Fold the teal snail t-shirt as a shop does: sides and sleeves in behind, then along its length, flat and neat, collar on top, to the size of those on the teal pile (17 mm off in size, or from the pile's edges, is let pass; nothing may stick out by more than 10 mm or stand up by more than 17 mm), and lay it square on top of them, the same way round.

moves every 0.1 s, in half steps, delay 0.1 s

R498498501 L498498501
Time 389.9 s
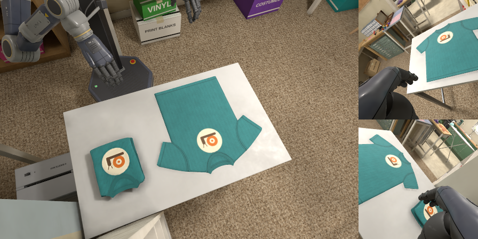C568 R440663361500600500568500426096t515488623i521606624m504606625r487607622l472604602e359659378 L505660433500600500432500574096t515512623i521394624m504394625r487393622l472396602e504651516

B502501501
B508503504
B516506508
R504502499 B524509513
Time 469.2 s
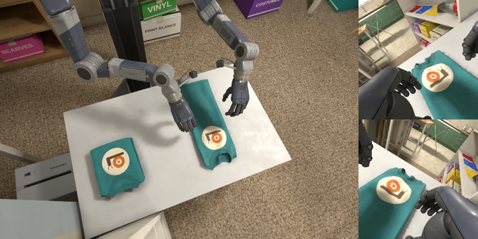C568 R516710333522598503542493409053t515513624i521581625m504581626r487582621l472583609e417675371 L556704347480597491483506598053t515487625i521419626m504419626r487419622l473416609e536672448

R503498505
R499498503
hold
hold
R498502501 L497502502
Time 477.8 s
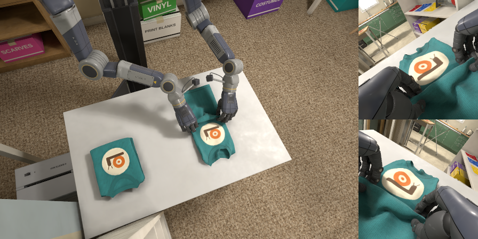C568 R521728335524597500541490410004t517543621i521561624m504563624r487560621l472561609e420675374 L552728345482597485482512598004t517458621i521439624m504438624r487441622l472439610e523678447

R496510505501500502500m500492498
Ri499484494r500499500l500499500 Li499516494m501507498
Rt502521490r500498500 Lt501479490m501508498r500502500l500501500
R495510503m500492498l500499500 Li499517494
L498506504
Rl500499500 Ll500501500
Ri498483494m500491497
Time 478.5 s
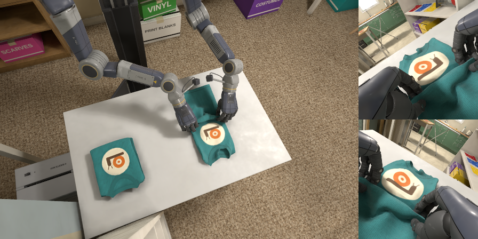C568 R521728335524597499541489410004t517543621i522561625m504562624r487557621l472559609e420675374 L552728345482597485482512598003t518458621i522439625m504439624r487444622l472441610e523678447

Lt501478489i498517493m500508497
Lr500501500
Rt502522489r500499500 Ll500501500
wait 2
R495504503 L499502503
R495498503 L499494503
R496490501l500499500 L498488501
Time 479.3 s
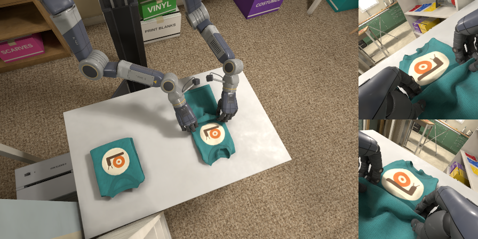C568 R521728336524597499541489410004t516543621i520561625m504562624r487556621l472559609e420675374 L552728346481597485482512598003t517458621i521439625m504440624r487444622l472443610e523678447

R497484499i500482494 L500482500i499518493
R497480499 L499478498
R498478497t502523489m501491497 L498478497
R498478494499500498500i499482493r500499500 L501478494
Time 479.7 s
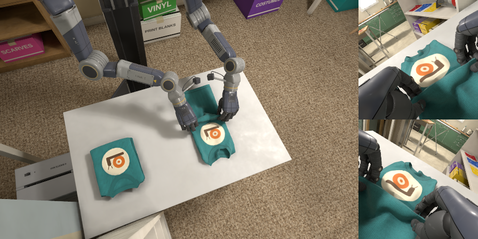C568 R521725335523597500541490409004t517542622i521561625m504561624r487556621l472558609e420675374 L552724345481597486482511598003t517458621i520439625m504440624r487445622l472443610e524677447

R501478490t502524488l500499500 L502478492
R502478489m500491497 L501478490497500499500
R503476486 L504478488
R503476483497500499500 L503476483
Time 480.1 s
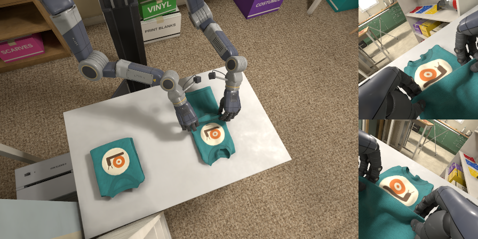C568 R521720333523597500541490409004t517542622i521561626m504561625r487555621l472557609e420675373 L553720343481597485482512598003t517458621i520439625m504440624r487445622l472443610e527677447

R504476481t502525488i499481493m501491496r500499500 L504476481497500499500
R505476478497500499500 L505476478
R505476475m501490496l500499500 L505476475497500499500
R506476472497500499500m500490496 L507476474496500498500
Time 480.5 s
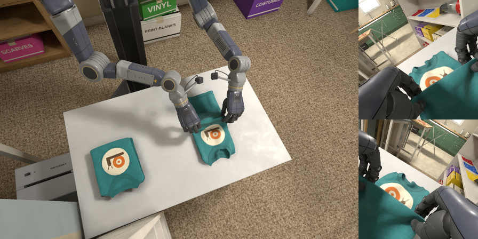C568 R523715329524597498541488410003t516542622i520561626m504561625r487554621l472557609e422673371 L555715339482597483482513597003t517458621i520439625m504440624r487445622l472443610e532675444

R506476470496500498500 L507474471496500498500
R506474470496500498500t503526487i500480492r500499500 L508472468496500498500
R508472468496500498500 L508472468496500498500
R508472468496500498500 L509472470496500498500e533480478
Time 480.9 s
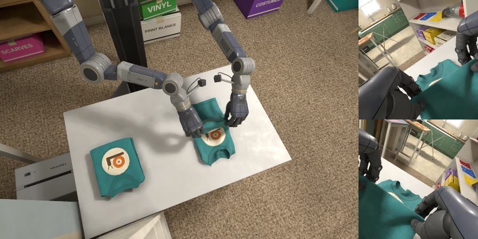C568 R525710322525597496541486410003t516542622i519561626m504561625r487554621l472556609e424671367 L557709332483597481482516597003t517458621i520439625m504440624r487445622l472443610e538672440

R506470470 L509470470
R506468470497502499500 L507468471497500499500
R507466471494502499500 L507468471494500499500
R507468471 L507466471
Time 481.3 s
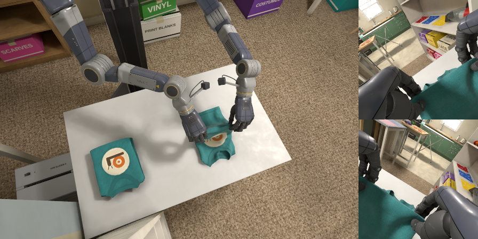C568 R527703314525596493541483410003t516543622i519561626m504561626r487553621l472556609e427667364 L559703325483596479482518597003t517458621i520439625m504440624r487445622l472443610e544668435

R506466470497500499500 L507466471496500498500
R508464468496500498500 L508466468496500498500
R508466468496500498500 L508464466
R508464468496500498500 L508462468496500501500
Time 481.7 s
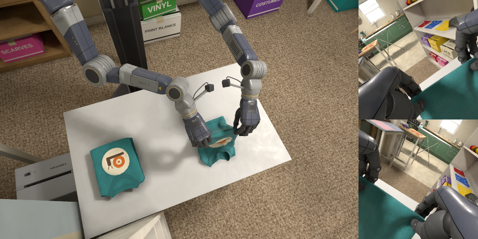C568 R530696307526596491540480411003t516543622i519561626m504561626r487553621l472556609e431663360 L562696317484596476483521596003t517458621i520439625m504440624r487445622l472443610e548664430

R508462468 L506462470494500499500
R506460470496500498500 L506462472
R504460473 L506460472496498498500
R502458474497500499500e510474479 L502458474e518474476
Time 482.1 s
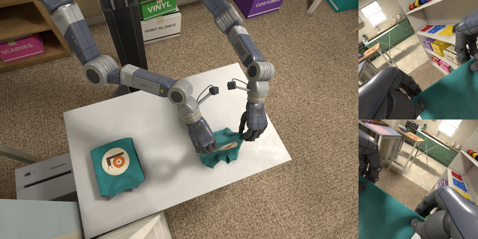C568 R532688300527596488540478411003t516543622i519561626m504561626r487553621l472556609e434659357 L564688310485595474483523596003t517457621i520439625m504440624r487445622l472443610e552659423

R501454476494500499500e507474478 L502454477496500498500
R497450478 L499450477496500498500
R493448478496500498500 L495446477496500501500
R487446477 L488446479497500499500
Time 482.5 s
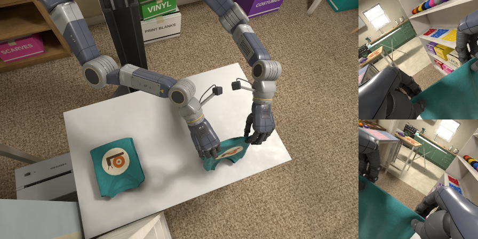C568 R533678294528595486540475412003t516543622i519561626m504561626r487553621l472556609e436654352 L565678304486595472483526595003t517457621i520439625m504440624r487445622l472443610e556654418

R482450481497500499500 L484450479496500498500
R480456484 L479456483
R476464485 L475464488
R467470483 L465470487
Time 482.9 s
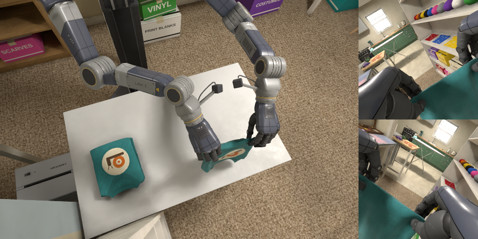C568 R530668289528595484540473412003t516543622i519561626m504561626r487553621l472556609e435651349 L562667299487594469483528594003t517457621i520439625m504440624r487445622l472443610e557649414

R458474484 L460474486e503484479
R452478482 L451476484
R446478480500498500500 L446476483500498500500
R442480481 L442480481
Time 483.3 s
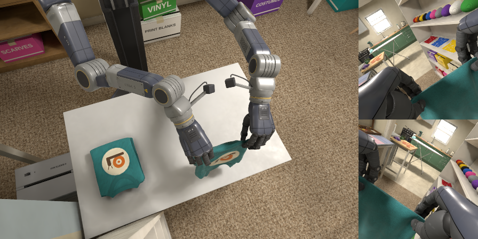C568 R522662285528595484540473412003t516543622i519561626m504561626r487553621l472556609e431651347 L554662295487594469483528594003t517457621i520439625m504440624r487445622l472443610e558647410

R441484479500498500500 L441484479
R441488479 L441486479500498500500
R442490481 L442490481e489490469
R445494482 L443492483e488490472
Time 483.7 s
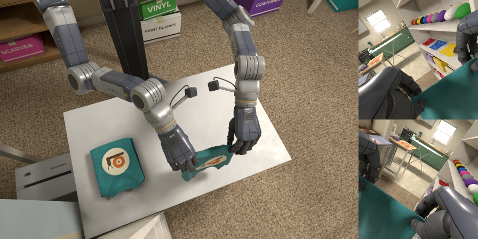C568 R510658280529594484541473413003t516543622i519561626m504561626r487553621l472556609e423654346 L542658290487594469481528594003t517457621i520439625m504440624r487445622l472443610e555645403

R447496482500498500500 L446494483e486494471
R449496481 L448498484e483496471
R449496481 L448498484e481496472
R449496481 L448496484500498500500e480494470
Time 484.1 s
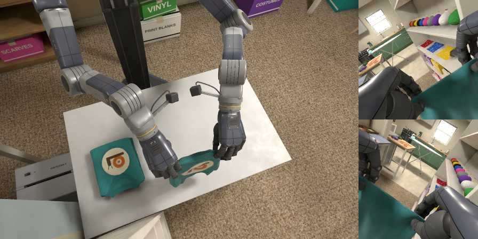C568 R498658275529595485542473414003t516543622i519561626m504561626r487553621l472556609e417656345 L530658286487594470481528594003t516457621i520439625m504440624r487445622l472443610e553644397

R448498484 L448496484e480494470
R448498484 L450496483e478494471
R450498483 L451498484e478492471
R453498483500498500500 L451498484
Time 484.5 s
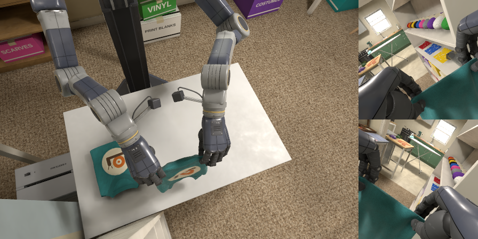C568 R487657270529595485542473414003t516543622i519561626m504561626r487553621l472556609e411658345 L519657281487594470480528594003t516457621i520439625m504440624r487445622l472443610e548643391

R453498483e472498494 L451498484497498499500
R453496483 L452498486
R452496486 L453498488500500500500
R455498487 L455496487
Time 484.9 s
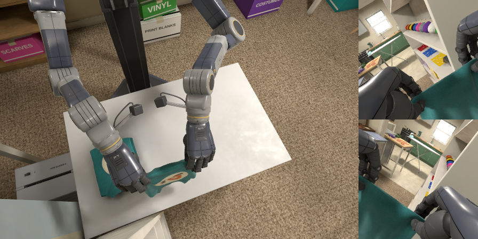C568 R477657266529595485543473414003t516543622i519561626m504561626r487553621l472556609e405658344 L508657277488594469480529594003t516457621i520439625m504440624r487445622l472443610e543642385

R457498485 L457496485
R457498485 L458498487
R456498488 L458498487
R459500489 L459498489e476488478
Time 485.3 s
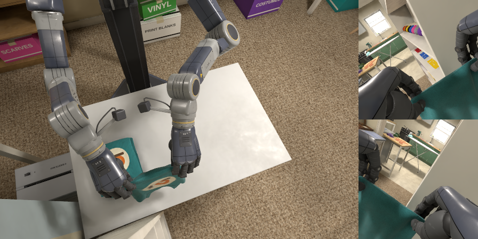C568 R467657262529595485543473414003t516543622i519561626m504561626r487553621l472556609e401658345 L499657273487594469480528594003t516457621i520439625m504440624r487445622l472443610e538640380

R462498489 L460498490e477486479
R462498489 L462498489e474488479
R462498489 L463500491e472492480
R465500490 L466500492e473492482
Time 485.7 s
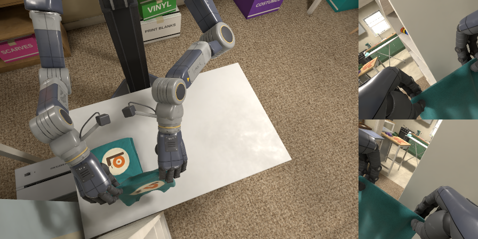C568 R458657259529595485543473414003t516543622i519561626m504561626r487553621l472556609e398659345 L490657270488594469480528594003t516457621i520439625m504440624r487445622l472443610e532638375

R466500492 L466500492e475490483
R467500490 L466500492
R468500492 L468498492
R471498493 L473498492
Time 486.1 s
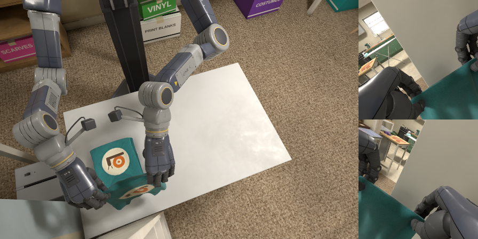C568 R450658256529595485543473414003t516543622i519561626m504561626r487553621l472556609e395658345 L482657267487594469480528594003t516457621i520439625m504440624r487445622l472443610e527636371

R472498494 L474500493
R474500493 L475500495
R475500495 L476500497
R478500495 L476500497
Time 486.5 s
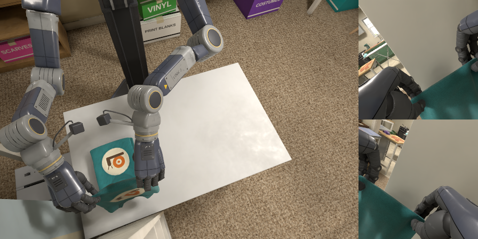C568 R444658254529595485543473414003t516543622i519561626m504561626r487553621l472556609e392658344 L475658265488594469480528594003t516457621i520439625m504440624r487445622l472443610e522635369

R479500494 L479500494
R481498496 L482498495
R483498497 L483498497
R486500497 L486498500
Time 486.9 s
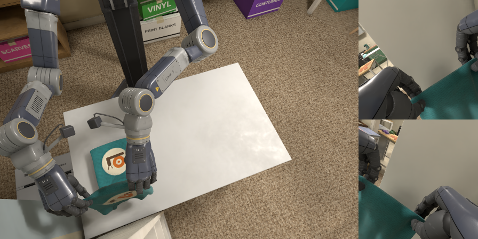C568 R439658252529595485543473414003t516543622i519561626m504561626r487553621l472556609e391657344 L470658263488594469480528594003t516457621i520439625m504440624r487445622l472443610e517633367

R487498499 L488500501
L494498502
R499498503 L499498503
hold
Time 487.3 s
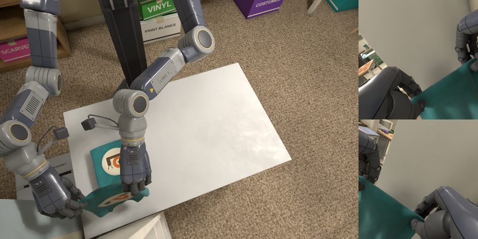C568 R436658251529595485543473414003t516543622i519561626m504561626r487553621l472556609e390657344 L467658262488594469480528594003t516457621i520439625m504440624r487445622l472443610e515633366

hold
hold
L502498503
R503496505 L505498504
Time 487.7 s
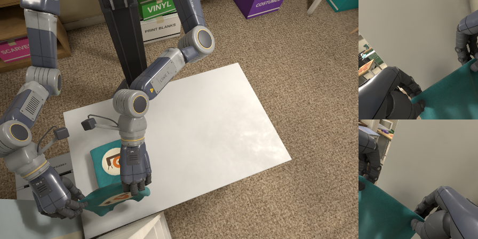C568 R436659251529595485543473414003t516543622i519561626m504561626r487553621l472556609e390657344 L468658262488594469480528594003t516457621i520439625m504440624r487445622l472443610e515633366

R505496504 L506498506
hold
hold
hold
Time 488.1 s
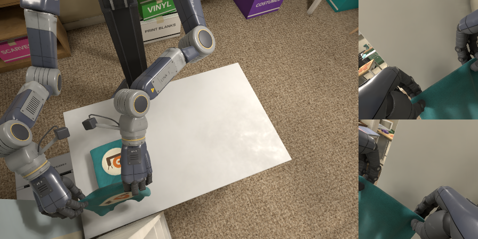C568 R436658251529595485543473414003t516543622i519561626m504561626r487553621l472556609e390657344 L468658262487594469480528594003t516457621i520439625m504440624r487445622l472443610e515633366

R501498504
hold
hold
hold
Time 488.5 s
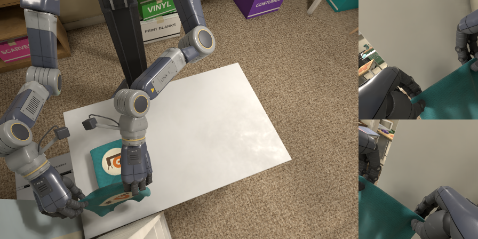C568 R436658251529595485543473414003t516543622i519561626m504561626r487553621l472556609e390657344 L468658262488594469480528594003t516457621i520439625m504440624r487445622l472443610e515633366

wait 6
R503500501 L501502502
R503504498 L503504498
R504506495 L505506497
R504506495 L504506495
R504506495 L502508496
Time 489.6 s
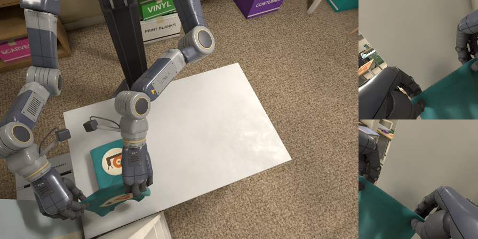C568 R437660250529595485543473414003t516543622i519561626m504561626r487553621l472556609e390657344 L469659261488594469480528594003t516457621i520439625m504440624r487445622l472443610e515633366

R504508495 L502508496
R502510496 L502510496
R502510496499500498500 L504510495
R504510495 L505512497
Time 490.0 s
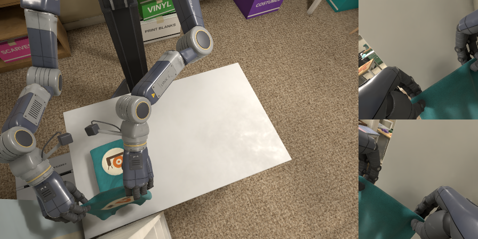C568 R437662248529595485543473414003t516543622i519561626m504561626r487553621l472556609e391657344 L469662259488594469480528594003t516457621i520439625m504440624r487445622l472443610e513633366

R505512497 L505512497
R503512498498500501500 L503514498497500499500
R502514499497500499500 L503514498
R502516499 L503514501
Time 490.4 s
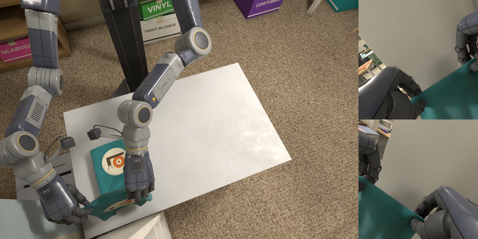C568 R438665246529594484543472414003t516543622i519561626m504561626r487553621l472556609e391657344 L469665258488594468480529594003t516457621i520439625m504440624r487445622l472443610e512634366

R503516501 L501514502
R501516502497500499500 L501518502497500499500e497500499
R501518504 L502518503
R499520506 L502520506497498499500
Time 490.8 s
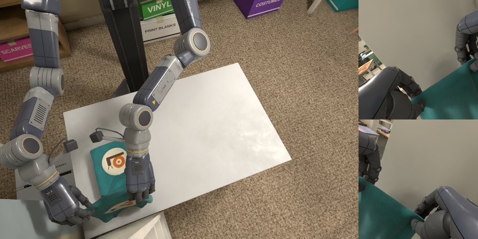C568 R438669246530594483543471415003t516543622i519561626m504561626r487553621l472556609e392659345 L469669257488594467480530593003t516457621i520439625m504440624r487445622l472443610e512635366

R500522507497500499500 L499522510
R499522510 L498520511497500499500
R498518511497500499500 L499520510496500498500
R498514511494500499500 L499518513
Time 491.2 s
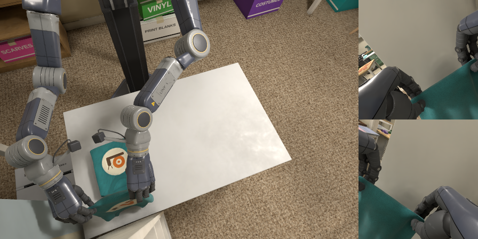C568 R438674247530594482543470415003t516543622i519561626m504561626r487553621l472556609e392661348 L469674258489593466480532593003t516457621i520439625m504440624r487445622l472443610e512638368

R497510514 L497510514497500499500
R495510518497500499500 L498508518497500499500
R495506522497500499500 L495508522497500499500
R495504525497500499500 L493506526494500499500
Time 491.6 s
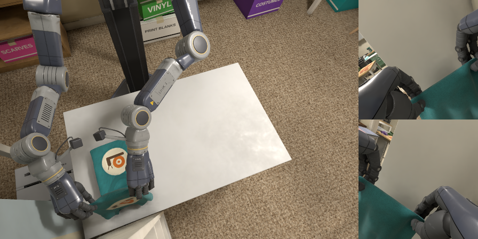C568 R437678249531593479543467416003t516543622i519561626m504561626r487553621l472556609e391665352 L468678260490593464480534592003t516457621i520439625m504440624r487445622l472443610e513641369

R493504529497500499500 L493504529
R491504530496500498500e490518525 L492504532497500499500
R491506530 L492504532497500499500
R492506532497500499500 L491506530496500498500
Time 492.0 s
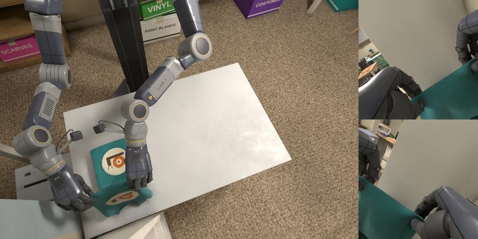C568 R435679254532592477542464417003t516543622i519561626m504561626r487553621l472556609e390669358 L467679266490592461480536591003t516457621i520439625m504440624r487445622l472443610e516645372

R493506529496500498500 L493506529496500498500e508510509
R493506529496500498500 L493506529
R492506527494500499500l501499500 L493506526497500499500
R492506527 L492508527494500499500
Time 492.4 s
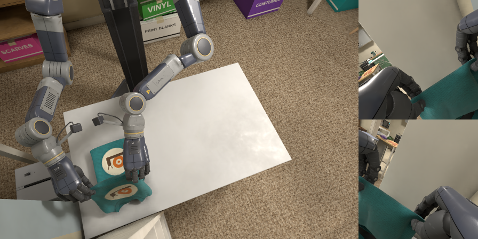C568 R433681260533591475542462418003t516543622i519561626m504561626r487553621l472556609e390673365 L464681272492591459481539590003t516457621i520439625m504440624r487445622l472443610e518649375

R493506529497500499500 L493508529494500499500
R493508529494500499500 L493508529496500498500m500508497
R492508527494500499500 L492508527496500498500
R493508526496500498500 L493508526494500499500
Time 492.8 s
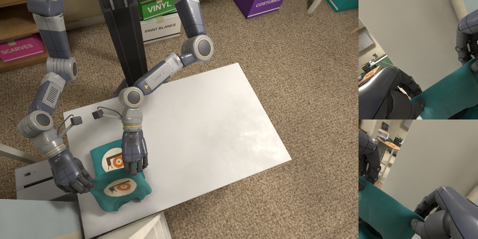C568 R431683266534590471541458419003t516543622i519561626m504561626r487553621l473555609e390677372 L462683277493589456481542589003t516457621i520439625m504440624r487445622l472443610e518653379

R493508526496500498500 L493510526494500499500t502478489r500501500
R493510526494500499500 L492510527496500498500
R493510526494500499500 L492510527496500498500
R492510527496500498500m501489495 L493512526494500499500e505512511
